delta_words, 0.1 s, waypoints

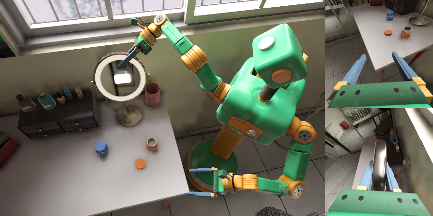R -152 617 595, -73 54 -42, -18 44 88, 28. L 145 892 202, -84 52 13, 15 -1 99, 80. Camera 987, 2 85 53, 100 -3 0

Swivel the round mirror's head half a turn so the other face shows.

R right 2 up 1 near 8 tipaway 8 tipleft 2 close 18 L left 1 tipaway 0
